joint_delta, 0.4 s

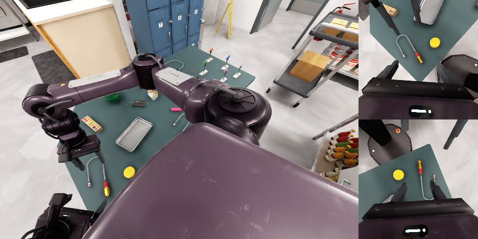R joints 78 23 -83 85 -84 6 5, 460 -11 179, -19 26 -95, 56 82 11, 62. L joints 14 43 -29 136 -81 -45 67, 371 84 179, 39 -38 -84, -89 -38 -24, 105. Torso joints 704. Base. Camera 92 -61 703, 29 -48 -83, -86 -51 0

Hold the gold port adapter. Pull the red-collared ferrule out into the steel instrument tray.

R591379387364504649491476 L844550178493473573986437 B500500500
